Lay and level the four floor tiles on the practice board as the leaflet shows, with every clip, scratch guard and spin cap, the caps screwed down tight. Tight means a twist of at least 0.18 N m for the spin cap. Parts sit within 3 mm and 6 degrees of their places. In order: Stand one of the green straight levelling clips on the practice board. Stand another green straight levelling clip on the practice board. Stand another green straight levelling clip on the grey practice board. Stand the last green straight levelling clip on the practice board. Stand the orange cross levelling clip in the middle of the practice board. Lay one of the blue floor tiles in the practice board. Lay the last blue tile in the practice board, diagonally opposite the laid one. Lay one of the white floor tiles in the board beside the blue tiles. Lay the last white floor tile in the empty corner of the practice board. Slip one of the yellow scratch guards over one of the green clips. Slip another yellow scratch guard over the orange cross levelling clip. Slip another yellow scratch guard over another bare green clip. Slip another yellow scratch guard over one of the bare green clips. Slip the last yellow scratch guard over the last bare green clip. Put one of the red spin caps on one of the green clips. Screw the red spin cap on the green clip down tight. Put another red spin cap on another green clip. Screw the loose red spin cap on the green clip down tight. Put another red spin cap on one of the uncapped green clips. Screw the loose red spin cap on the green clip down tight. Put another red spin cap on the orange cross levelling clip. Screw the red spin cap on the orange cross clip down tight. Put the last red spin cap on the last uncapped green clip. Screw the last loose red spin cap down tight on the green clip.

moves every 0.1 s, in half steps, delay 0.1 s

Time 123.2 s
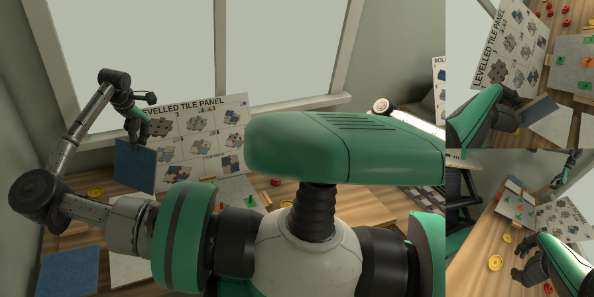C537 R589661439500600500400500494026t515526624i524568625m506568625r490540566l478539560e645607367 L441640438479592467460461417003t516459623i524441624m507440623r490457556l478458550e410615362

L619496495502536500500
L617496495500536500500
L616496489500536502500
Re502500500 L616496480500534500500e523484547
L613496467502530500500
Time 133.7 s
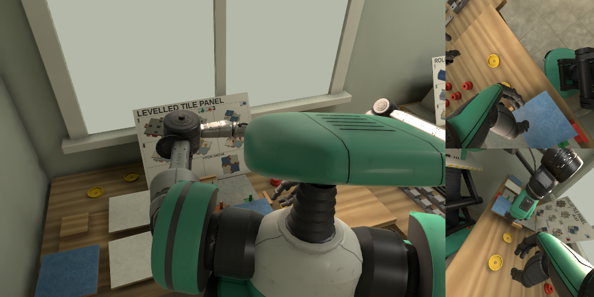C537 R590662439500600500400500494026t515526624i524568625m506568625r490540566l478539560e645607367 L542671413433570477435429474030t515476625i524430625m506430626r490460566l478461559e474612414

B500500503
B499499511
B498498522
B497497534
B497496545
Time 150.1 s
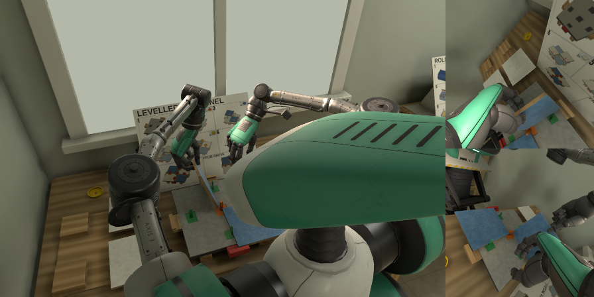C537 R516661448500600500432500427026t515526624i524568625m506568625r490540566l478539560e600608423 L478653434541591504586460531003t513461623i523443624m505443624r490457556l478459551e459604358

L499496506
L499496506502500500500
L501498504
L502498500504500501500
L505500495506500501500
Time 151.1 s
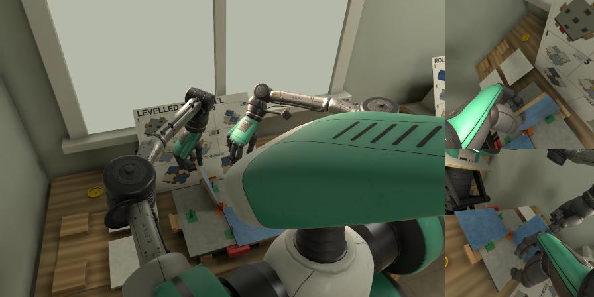C537 R516661448500600500432500427026t515526624i524568625m506568625r490540566l478539560e600608423 L480655434539592509587460529003t513461623i523443624m505443624r490457556l478459551e456604356

hold
Lt502472486
L500496500
Lt501474487i499508497m501511495
L493500496501500496500t501476489i499506498m501510496
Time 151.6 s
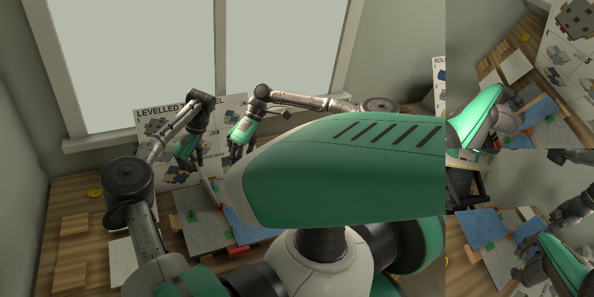C537 R516661448500600500432500427026t515526624i524568625m506568625r490540566l478539560e600608423 L480655434539592509587460529003t514461623i523443624m506443624r490457556l478459551e456604356

L483504493504500493500t500478490i499505498m500509496
L472508488504498489500t500480491i499505499m499508497
L466512485507496485500t500481492i499505499
L460520484510496482500t500482492
L456526483510494480500e443522460
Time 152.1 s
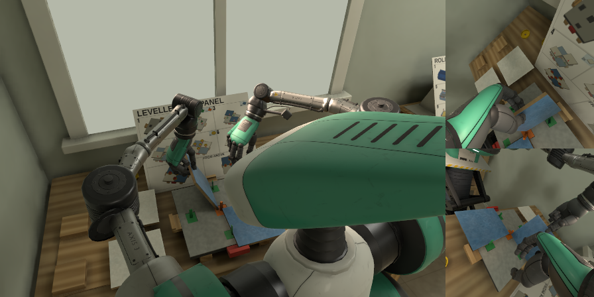C537 R516661448500600500432500427026t515526624i524568625m506568625r490540566l478539560e600608423 L473658431548586515582450528004t514460623i523441625m506441625r490457556l478459551e446608350

L460530486508494479500t500484493i499505498e449522457
L464534487508494479500e456526463
L470538488508496479500
L471536490508496479500t500485494
L483524495505498487500t500486494i499506498
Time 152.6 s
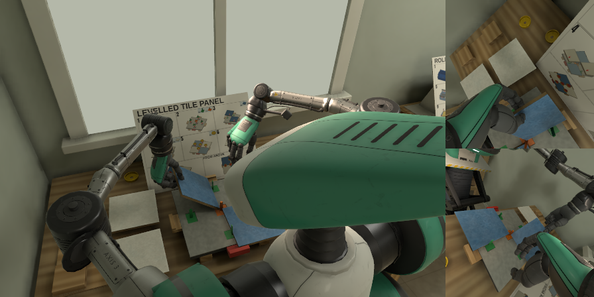C537 R516661448500600500432500427026t515526624i524568625m506568625r490540566l478539560e600608423 L465667428562574524569433527004t513459622i523440625m506441626r490457556l478459551e434615340

L495508497
hold
hold
hold
hold
L493516496501500496500
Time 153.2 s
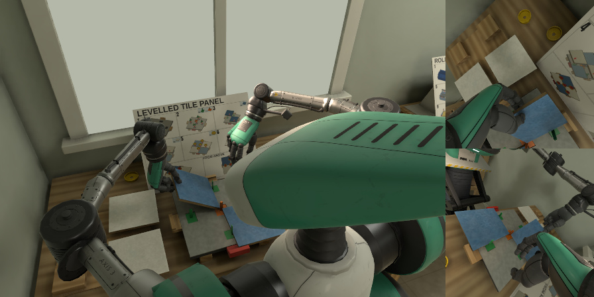C537 R516661448500600500432500427026t515526624i524568625m506568625r490540566l478539560e600608423 L464668428564573524568431527004t513459622i523440625m507441626r490457556l478459551e434616340

L485532495504500493500
L483542493t501487495m499510495
L489540494
L493538495
L495534495t501489496i499509497m500512494
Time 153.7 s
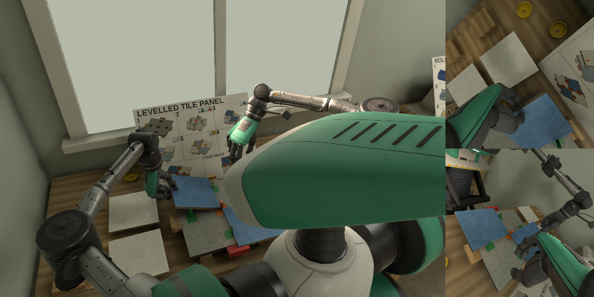C537 R516661448500600500432500427026t515526624i524568625m506568625r490540566l478539560e600608423 L461677427567570526565429526004t514458622i523439625m506439626r490457556l478459551e431622337

L497530495
L499528496
L498524498498502502500
L498520498498504502500t500491497i498511496m498514493e503502505
L498514500500506502500e503498505
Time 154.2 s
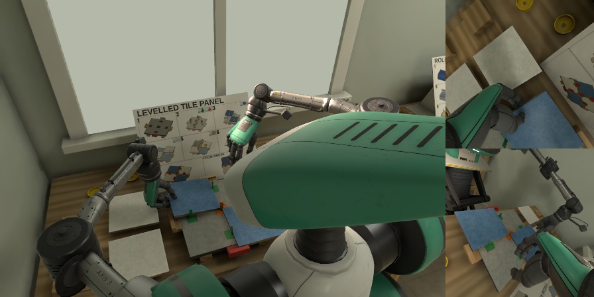C537 R516661448500600500432500427026t515526624i524568625m506568625r490540566l478539560e600608423 L460684426567570524565428526005t514458622i524437626m508438627r490457556l478459551e432625336

L498510500500504502500
L500506500
hold
hold
Lt501492497i499514495
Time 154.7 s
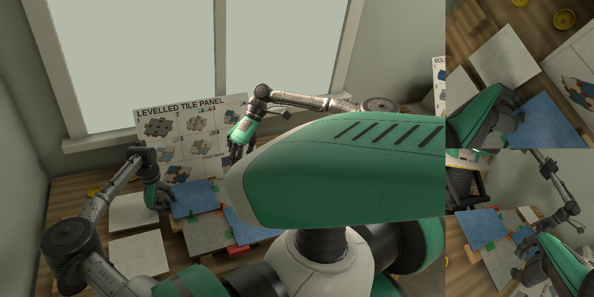C537 R516661448500600500432500427026t515526624i524568625m506568625r490540566l478539560e600608423 L459686426569569523565428524006t514458622i524436626m507438627r490457556l478459551e432625337

Lt501494498i499510496m499511494
Lt500498499i499503499m500504498
Lt500500501i499499500m500499500
Lt500501500i500499500m500499500
Lt500503501i500499500m500499500
Lt500504500i500499499m500499499
Lt500508501i500496499m500494498r500501501l500501501
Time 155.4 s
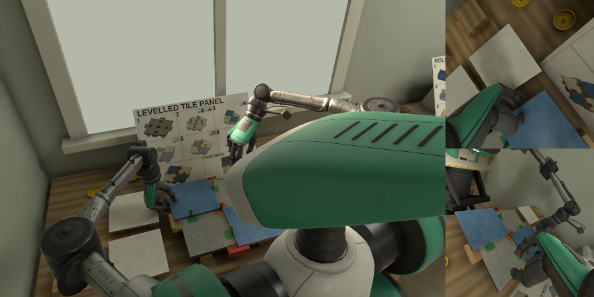C537 R516661448500600500432500427026t515526624i524568625m506568625r490540566l478539560e600608423 L460686426568570523566429524011t514460622i524432626m507435628r490457556l478459551e432625337

Lt500515502i500494500m500493498r500500503l501502503
Lt501512502i500495500m499494498r500501504l501502505
Li500500499m500499499r500501503
Lt501503501i500504500m500502500r500503504
Lr500502504l500500502
